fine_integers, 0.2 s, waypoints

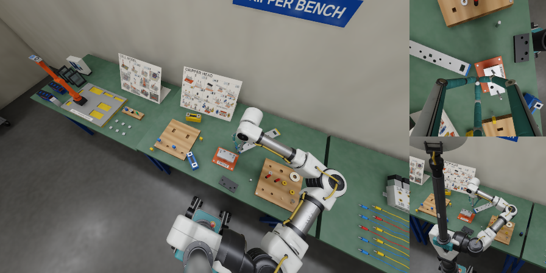R 535 -8 146, 1 0 -100, -67 74 -1, 7, tips 0 -11 199, 8 5 199, -9 5 199. Base. Camera 116 21 972, 43 20 -88, 41 -91 0
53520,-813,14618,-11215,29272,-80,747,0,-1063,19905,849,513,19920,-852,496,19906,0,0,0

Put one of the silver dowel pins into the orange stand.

52018,2437,14713,-11472,29170,-5,0,0,-353,19689,-98,-35,19551,46,-45,19520,3,1,0
